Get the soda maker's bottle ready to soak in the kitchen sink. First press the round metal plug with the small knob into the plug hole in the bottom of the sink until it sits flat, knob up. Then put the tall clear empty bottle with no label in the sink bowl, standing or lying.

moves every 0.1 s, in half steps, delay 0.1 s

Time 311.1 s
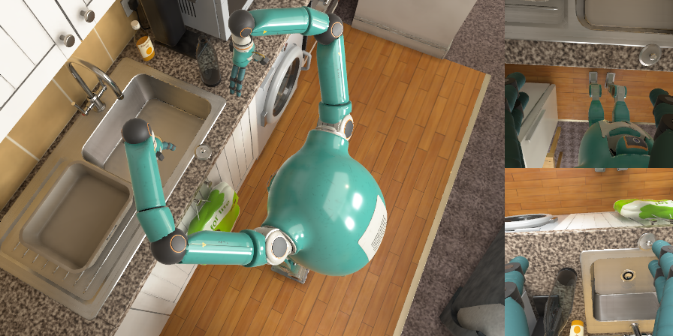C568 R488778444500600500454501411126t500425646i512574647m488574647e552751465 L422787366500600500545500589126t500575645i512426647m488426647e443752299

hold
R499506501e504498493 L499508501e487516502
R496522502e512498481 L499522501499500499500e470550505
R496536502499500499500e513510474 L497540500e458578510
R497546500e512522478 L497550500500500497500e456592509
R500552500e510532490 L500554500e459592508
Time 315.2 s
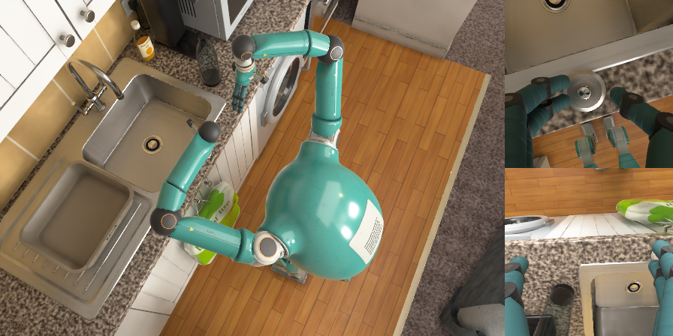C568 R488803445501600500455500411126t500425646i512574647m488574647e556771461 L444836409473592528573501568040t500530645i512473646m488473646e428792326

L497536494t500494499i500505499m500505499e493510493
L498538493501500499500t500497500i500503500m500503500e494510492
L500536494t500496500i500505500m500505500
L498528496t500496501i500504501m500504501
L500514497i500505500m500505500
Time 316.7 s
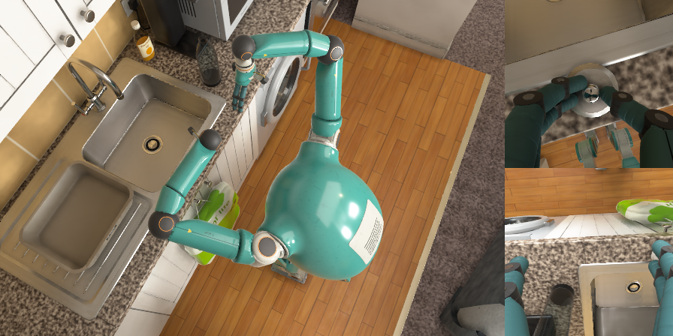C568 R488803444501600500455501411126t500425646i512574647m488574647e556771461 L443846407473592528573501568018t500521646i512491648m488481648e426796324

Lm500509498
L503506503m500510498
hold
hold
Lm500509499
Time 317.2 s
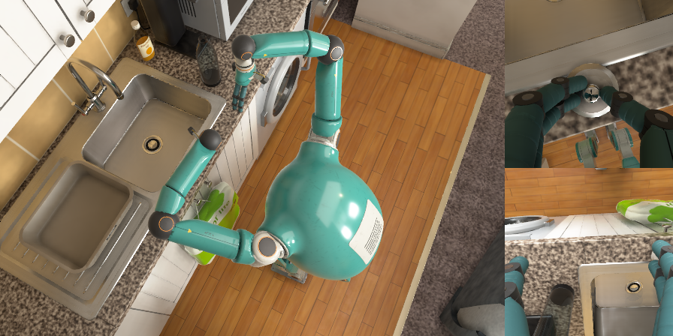C568 R488803444501600500455500411126t500425646i512574647m488574647e556771461 L444846407473592528573501568017t500521646i512490647m488485648e426796324

Lm500508499
Lm500508499
Lm500509498
Lt500498499m500507498
Lt500490497i500506498m500510496
L500502503t500482493i500512495m500514494
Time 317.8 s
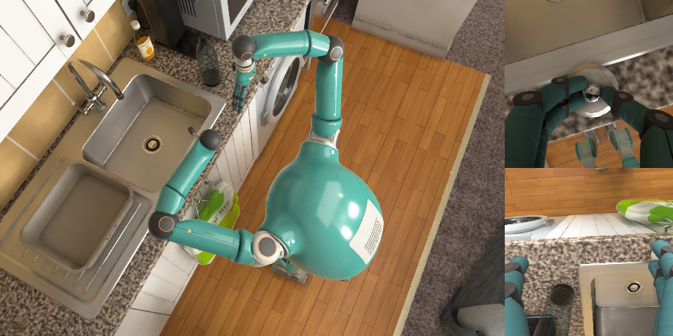C568 R488803444501600500455500411126t500425646i512574647m488574647e556771461 L444846407473592528573500568014t500521646i512491646m488489648e426796324

L496488504t500477489i500516492m500518491
L488468508t500481492i500514494m500515493
L469450515t500485494i500512495m500513494
L451448526
L432470535
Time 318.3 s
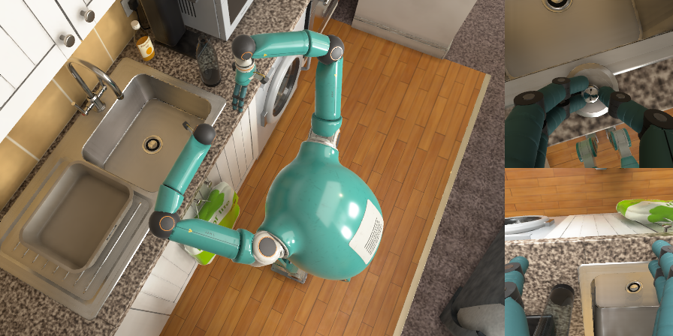C568 R488803444501600500455500411126t500425646i512574647m488574647e556771460 L437837411474592528573500568010t500518645i512491646m488490647e427794325

L417494543
L410510544t500484494i500513494e497518527
L410516544t500482493i500514494m500515494e500516530
L414526543t500480492i500516493m500516493e498526534
L421540541t500479491i500516492m500517492
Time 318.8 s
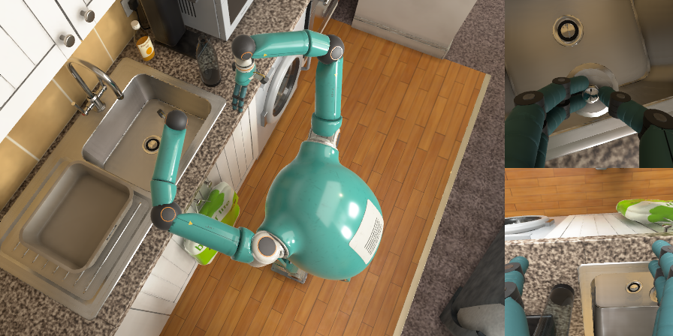C568 R488803444501600500454501411126t500425646i512574647m488574647e556771461 L414839423474592528573500568010t500518645i512492646m488490647e427800334

L426556538
L433568533
L440576529
L444580527
L447582527
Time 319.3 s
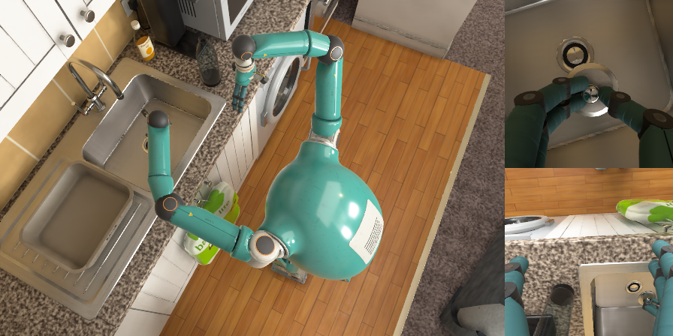C568 R488803444501600500455500411126t500425646i512574647m488574647e556771460 L395857432474592528573499568010t500518645i512492646m488490647e426812343

L449582526
L454578523
L462572520
L472564515
L481558509
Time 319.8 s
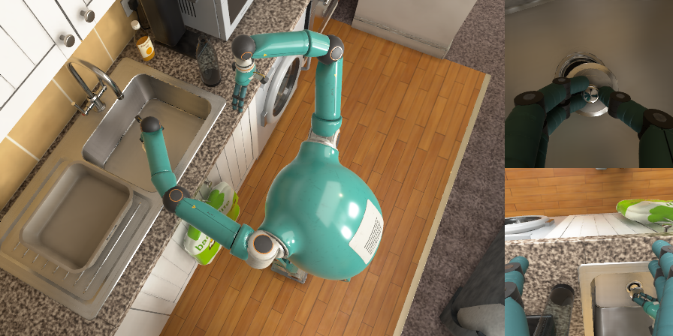C568 R488803445501600500455500411126t500425646i512574647m488574647e556771460 L384878438474592528573499568010t500518645i512492646m488490647e429825353

L487548505t500482492i500515493m500515493
L493536504t500486495i500512495m500512495
L497518503
hold
Lt500485494
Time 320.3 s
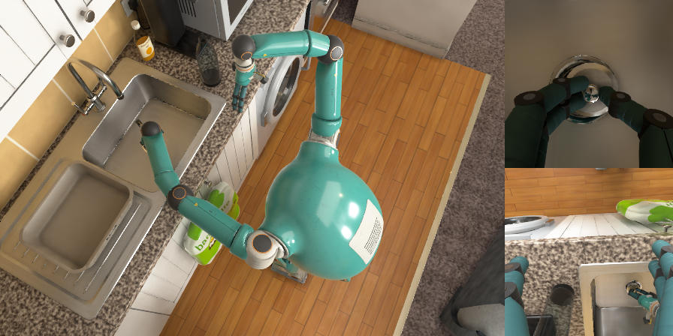C568 R488803445501600500455500411126t500425646i512574647m488574647e556771460 L382886439474592529573499568011t500519646i512492646m488490647e430830355

L500500500
hold
L497502497
L494504495
L494504495
L496506496
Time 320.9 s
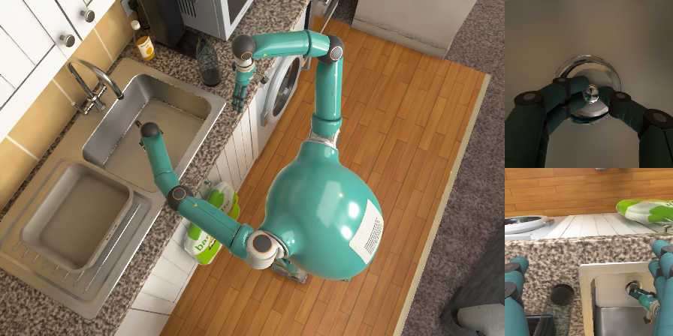C568 R488803444501600500455500411126t500425646i512574647m488574647e556771461 L381886438474592529573499568011t500519645i512492646m488490647e429831355

L497508497
L499510499
L500510500
L500512500t500484493i500513493
L500516500t500482492i500515492m500514494
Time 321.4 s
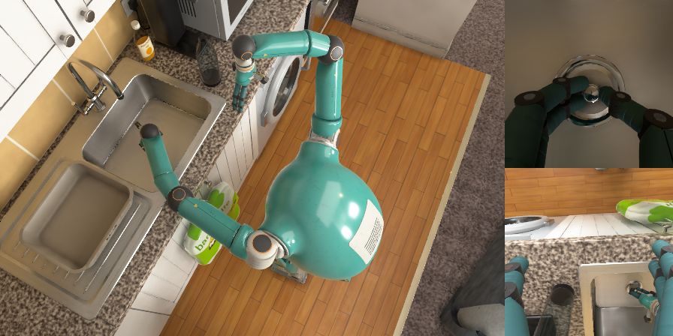C568 R488803444500600500455500411126t500425646i512574647m488574647e556771460 L380888438474592529573499568011t500519646i512492646m488491647e429832355

L500520500t500479491i500516492m500515494
L500500500t500478490i500516492
hold
hold
hold
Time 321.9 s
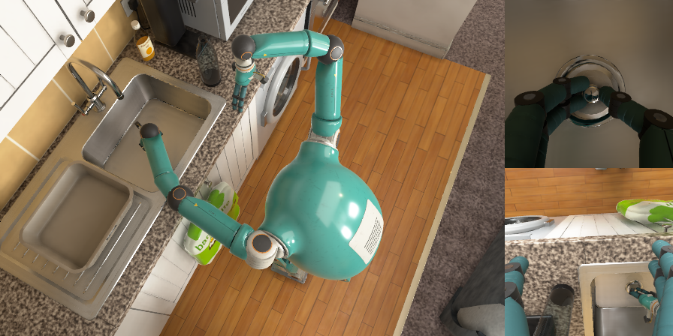C568 R488803445501600500455500411126t500425646i512574647m488574647e556771461 L380888438474592528573500568010t500519645i512492646m488491647e430831355

hold
hold
Lt500484494i500513494m500512496
Lt500494498i500504498m500504499
Lt500501500i500499500m500499500
Lt500502500i500498500m500498500
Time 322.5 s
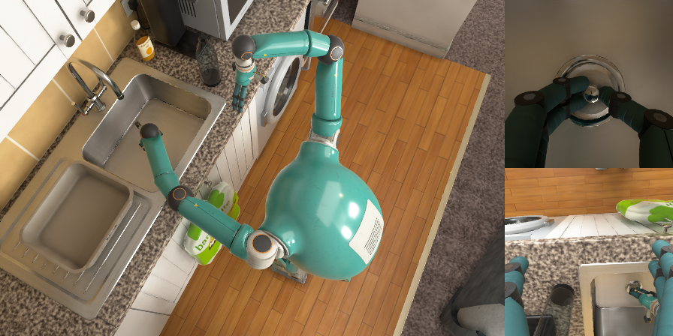C568 R488803444501600500455500411126t500425646i512574647m488574647e556771461 L380888438474592529573499568011t500519646i512492646m488491647e430831355

Lt500503500i500497500m500496500
Lt500503499i500496499m500495500
Lt500508500i500486500m500485500
Lt500505500i500488500m500483500
Lt500502500m500483500
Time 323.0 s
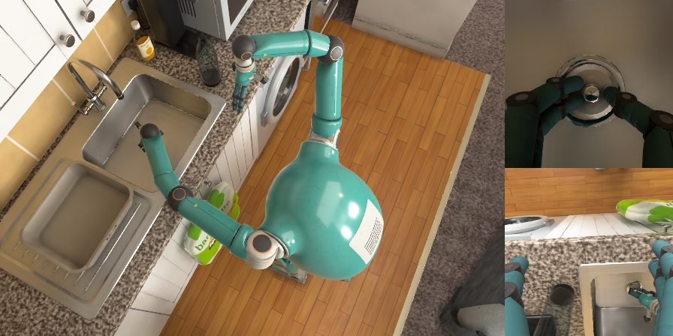C568 R488803445501600500455500411126t500425646i512574647m488574647e556771461 L380888438474592529573499568029t500527645i512481646m488481646e429832355

Lt500497500m500488500
R499500501t500504500i500496500m500496500 L500498500t500503500i500493500m500486500
R497500509503498506500t500505500i500495500m500495500 L501482499m500489500
R496498516505498513500 L503460497m500496500
R495496526506496520500t500504500i500496500m500496500 L507434493m500504501
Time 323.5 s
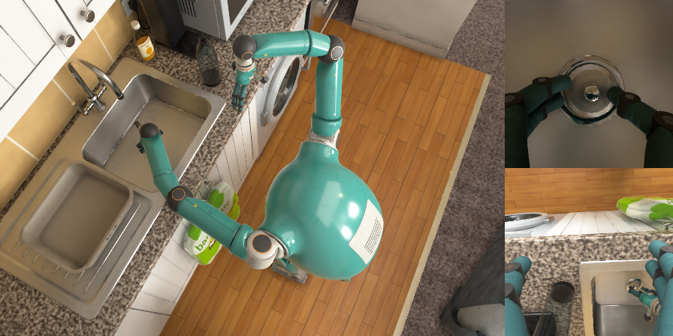C568 R488803446496600502455500411122t500430646i512569647m488569647e557772462 L380884438474592529573499568045t500529645i512472646m488464646e429829354

R493496534509494525500t500504500i500496500m500496500 L514420485m500507501
R489496539511494529500t500502500i500501500m500501500 L522414471
R489496541510494531500t500508502i500494501m500494501 L532416456
R489496544511492532500t500501500i500499500m500499500 L538420448
R489496544512492531500t500507501i500493501m500493501 L540426442
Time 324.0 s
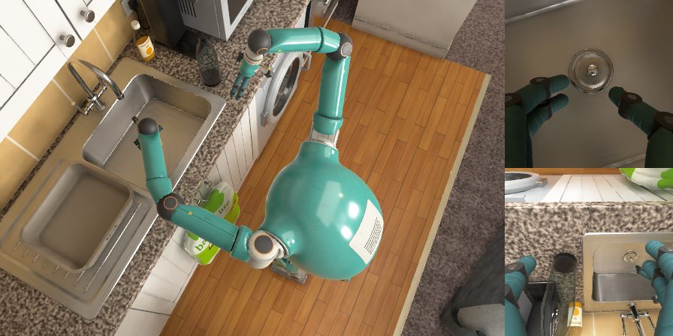C568 R484802457469594510462497408110t500436647i512564648m488564648e567780470 L388861428473592529573500568042t500530645i512471646m488471647e424815340

R489496544512494531500t500497499i500501499m500501499 L540428439
R489496544511494532500t500506501i500495501m500495501 L540428436
R489498544511494532500t500496499i500503499m500503499 L539430435
R490498543512494531500 L537432434
R489496541512494531500 L536434429
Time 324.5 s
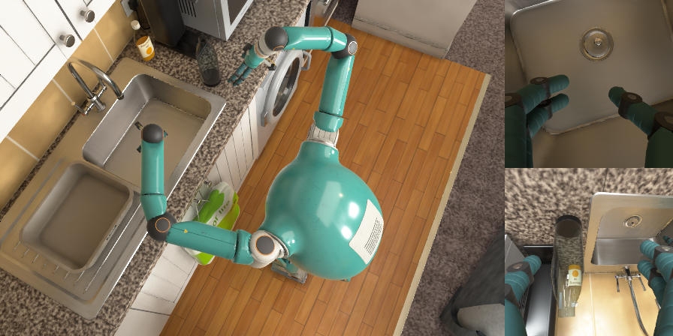C568 R480801470442579517468497405110t500436646i512563647m488563647e573795482 L399842410473592529573500568042t500530645i512471646m488471647e422804321

R487496543511494532500 L534438425
R489498544511494532500 L534438422e512468432
R489498544511494529500 L531442422e515470432
R490498540511494527500 L527446427
R490498534509494525500 L525452435
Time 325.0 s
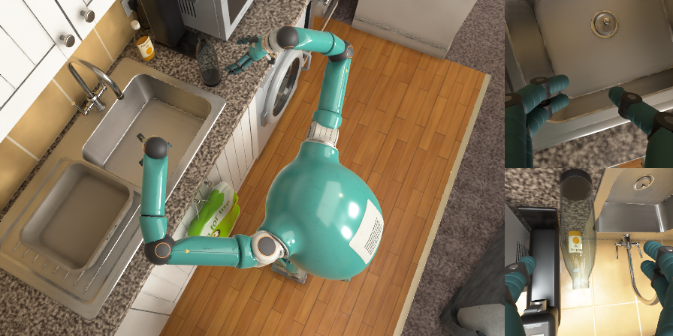C568 R477800481421557520475499403114t500434646i512565647m488565647e573817491 L407826389473592529573500568042t500530645i512471646m488471647e425797302

R491500527506496520500 L518466451
R495500517505498513500 L513478468
R497500509503500506500 L507488484
hold
hold
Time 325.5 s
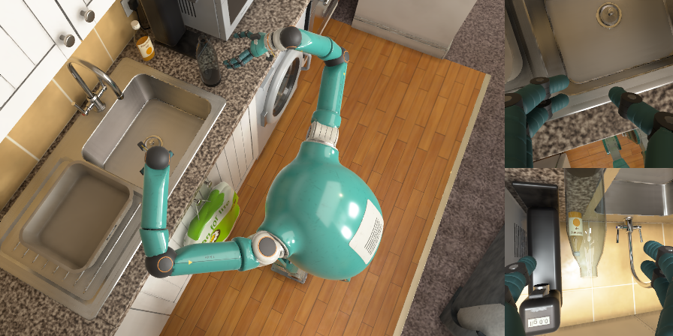C568 R475799486415548520477500403114t500434646i512565647m488565647e572826493 L411820381474592529573500568042t500530645i512471646m488471647e427795296

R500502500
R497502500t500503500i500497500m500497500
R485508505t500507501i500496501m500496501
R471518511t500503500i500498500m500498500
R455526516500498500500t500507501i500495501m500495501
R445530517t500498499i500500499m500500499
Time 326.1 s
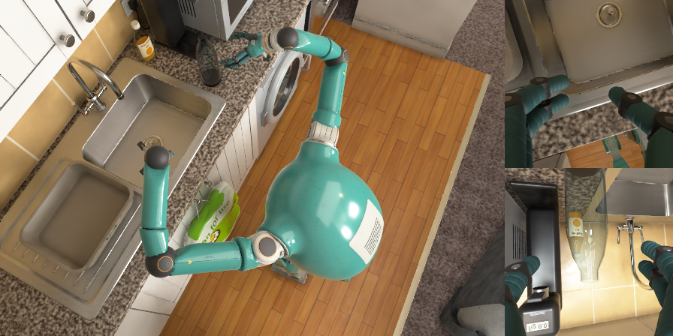C568 R470802487415548520477500403106t500439646i512562647m488562647e572824493 L411820381474592528573500568042t500530645i512471646m488471647e427795296

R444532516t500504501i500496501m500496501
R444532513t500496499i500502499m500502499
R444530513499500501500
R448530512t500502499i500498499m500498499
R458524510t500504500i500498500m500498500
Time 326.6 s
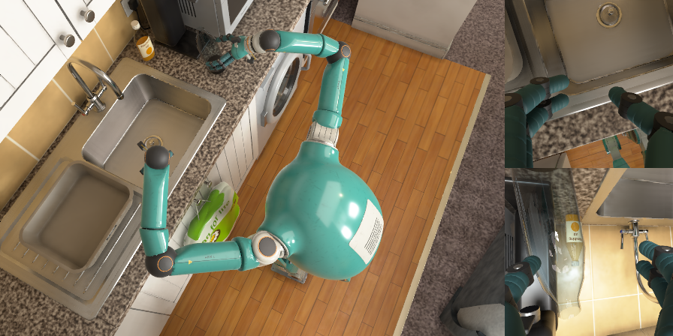C568 R455811491415548519478500402107t500437646i512561647m488561647e572811490 L411820381474592528573500568042t500530645i512471646m488471647e427795297

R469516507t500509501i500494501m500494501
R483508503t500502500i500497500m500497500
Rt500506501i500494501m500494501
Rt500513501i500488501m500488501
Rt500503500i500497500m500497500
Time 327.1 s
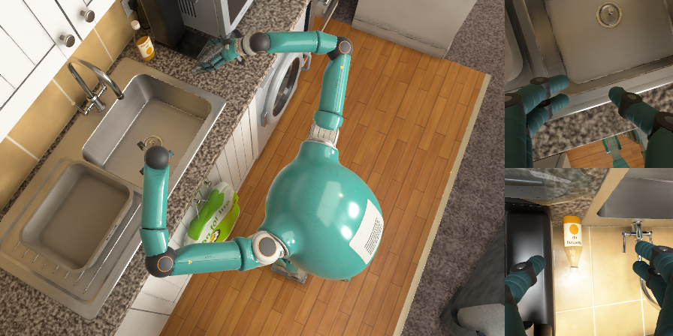C568 R449814493414548519478500402093t500445646i512555647m488555647e572805487 L411820381474592528573500568042t500530645i512471646m488471647e427795296

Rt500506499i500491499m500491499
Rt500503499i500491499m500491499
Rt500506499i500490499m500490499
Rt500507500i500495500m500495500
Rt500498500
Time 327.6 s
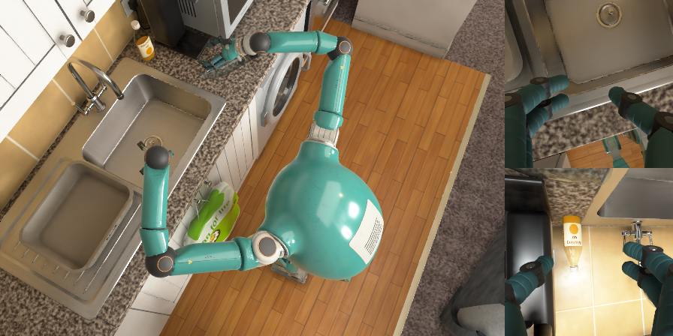C568 R449814493414548519478500402069t500455646i512541646m488541646e572805487 L411820381474592528573500568042t500530645i512471646m488471647e427795296

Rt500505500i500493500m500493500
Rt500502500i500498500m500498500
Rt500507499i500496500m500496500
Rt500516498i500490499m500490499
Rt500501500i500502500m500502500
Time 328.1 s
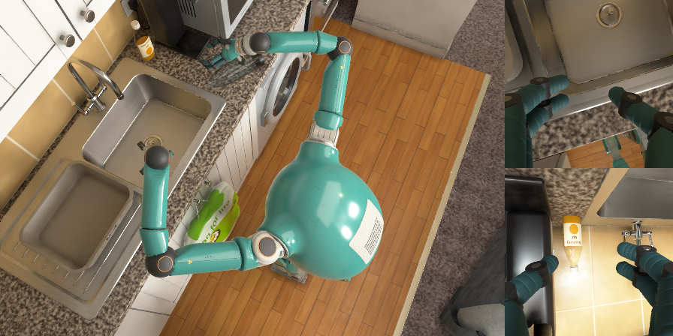C568 R449814493414548519478500402060t500460646i512537647m488537647e572805487 L411820381474592528573500568042t500530645i512471646m488471647e427795296

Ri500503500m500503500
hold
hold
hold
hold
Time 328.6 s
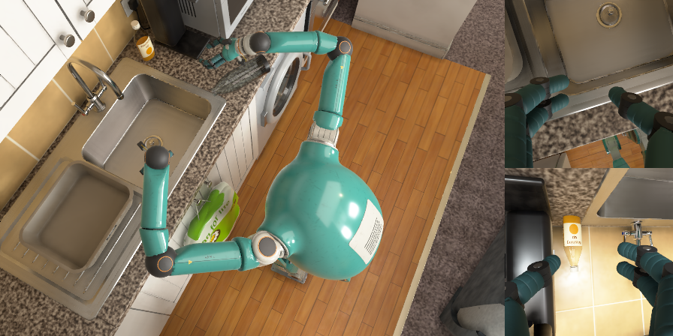C568 R449814493414548519478500402061t500460646i512538647m488538647e572805487 L411820381474592528573500568042t500530645i512471646m488471647e427795296

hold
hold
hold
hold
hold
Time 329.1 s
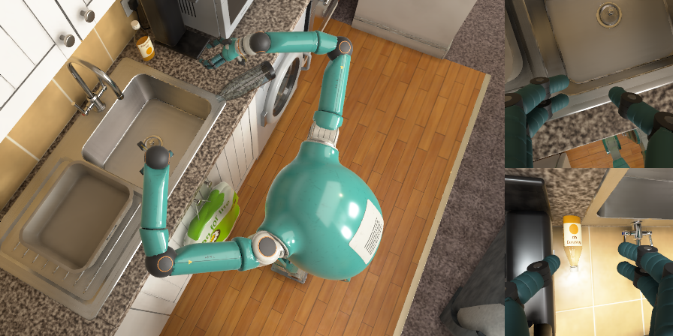C568 R449814493414548519478500402061t500460646i512538647m488538647e572805487 L411820381474592528573500568042t500530645i512471646m488471647e427795296

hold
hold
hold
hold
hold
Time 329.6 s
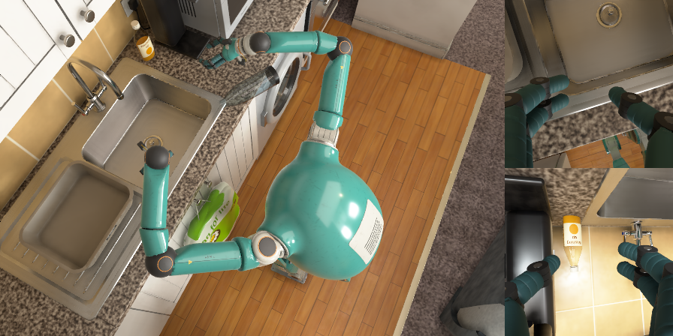C568 R449814493414548519478500402061t500460646i512538647m488538647e572805487 L411820381474592528573500568042t500530645i512471646m488471647e427795296

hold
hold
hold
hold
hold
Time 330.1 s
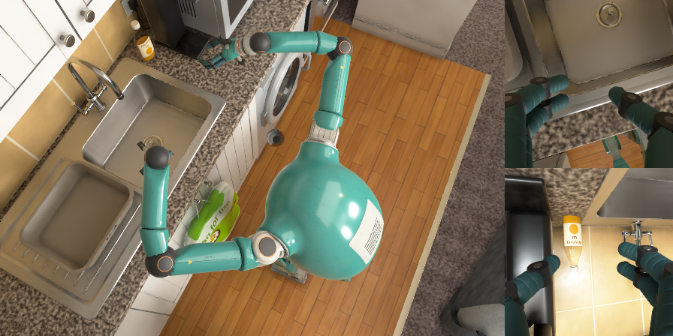C568 R449814493414548519478500402061t500460646i512538647m488538647e572805487 L411820381474592528573500568042t500530645i512471646m488471647e427795296

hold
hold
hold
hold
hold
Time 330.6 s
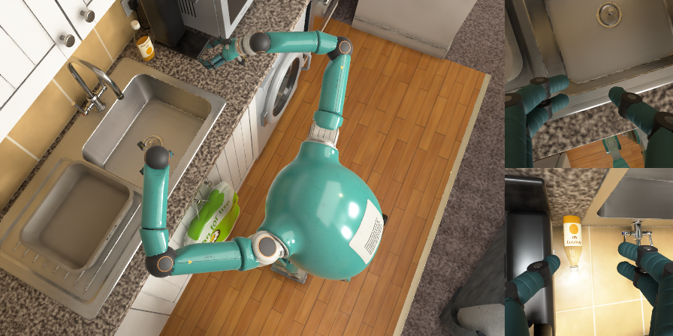C568 R449814493414548519478500402061t500460646i512538647m488538647e572805487 L411820381474592528573500568042t500530645i512471646m488471647e427795296

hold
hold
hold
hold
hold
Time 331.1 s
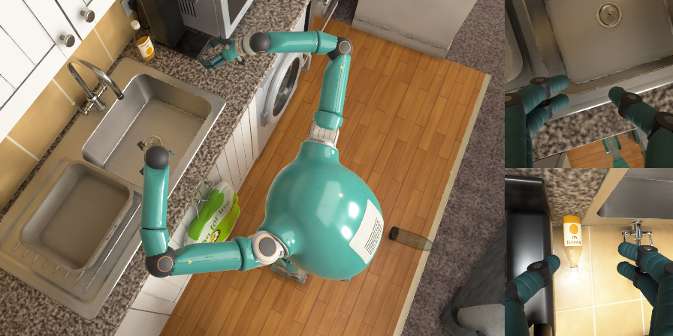C568 R449814493414548519478500402061t500460646i512538647m488538647e572805487 L411820381474592528573500568042t500530645i512471646m488471647e427795296

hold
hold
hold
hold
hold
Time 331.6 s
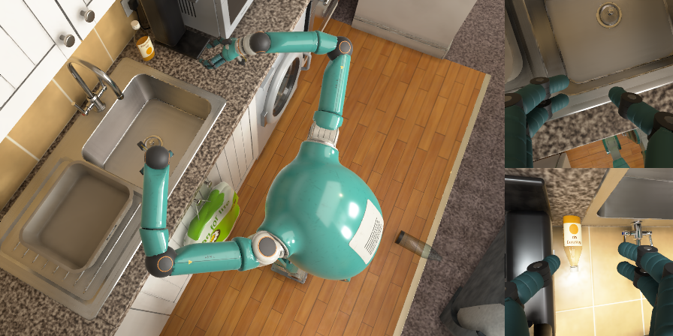C568 R449814493414548519478500402061t500460646i512538647m488538647e572805487 L411820381474592528573500568042t500530645i512471646m488471647e427795296

hold
R520502499500500497500t500497500i500503500m500503500 L510502501500496500500t500504500i500496500m500497500
R542504499500500492500t500488500i500512500m500512500 L520504502500490497500t500512500i500488500m500488500
R568506500497500486500t500480500i500520500m500520500e505586527 L531506505498484496500t500520500i500480500m500480500
R588510500495500482500t500476500i500525500m500525500e505588521 L540508507497478494500t500525500i500474500m500474500
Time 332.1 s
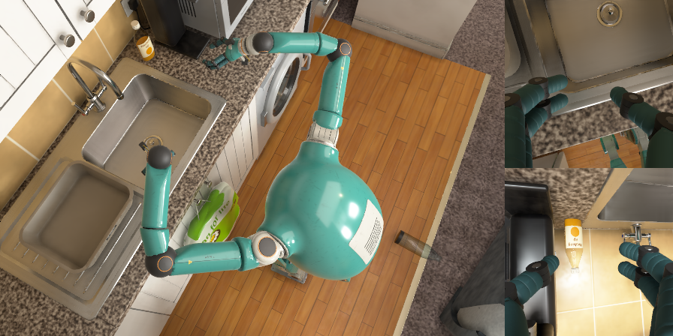C568 R456815492416551519478500402073t500454646i512544647m488544647e573817491 L413821382473593527569499572054t500536646i512465646m488465647e427794298

R599512499495500479500t500481500i500520500m500520500e506580514 L550510508497474492500t500519500
R603512498495500476500t500488499 L555512508497474492500
R606512498496500475500 L555512508497472492500
R607512496496500475500 L555512508497472492500
R606518498495502473500 L555510508497472492500e509478528
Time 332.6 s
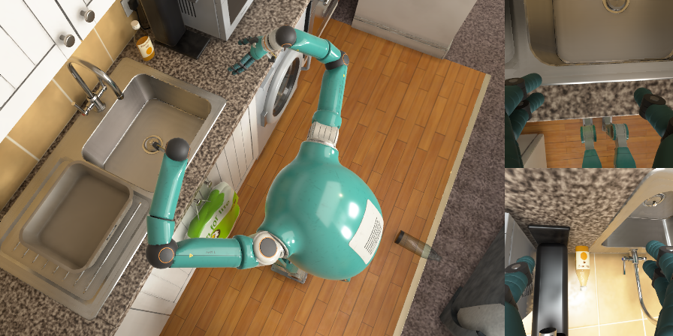C568 R484818492428567516478500402119t500432646i512568647m488568647e574835494 L427824383474595518549497587099t500558646i512443646m488443647e428791305

R602526499495502473500e525518493 L554512507495472490500e511478529
R596538499495500470500e543512489 L554512507497472492500
R591552500493500466500e553508484 L555512508497472492500
R579566500492500465500e560506480 L555510508497472492500
R567578502492500465500e563508477 L555510508497472492500
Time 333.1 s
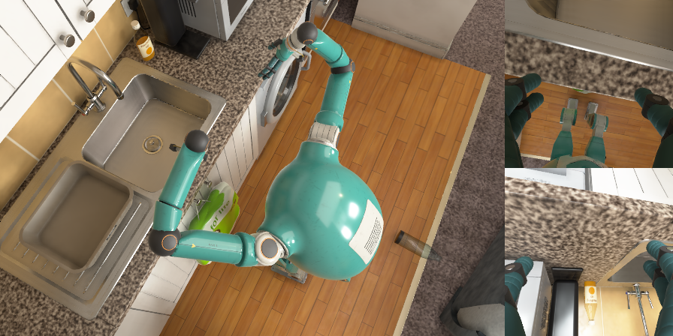C568 R511828492448584512477500403120t500431645i512568647m488568647e586840490 L443827385478597508524497597099t500559646i512442646m488442647e431785313

R555588502492500465500e563504474 L554512507497472492500
R548592501493500466500e560494471 L551510507497472492500
R547594503493500466500e558486470 L547510505497474492500
R545594504493500466500e556472470 L541510506497480492500
R544594503492500468500e547462470 L528506505498486496500
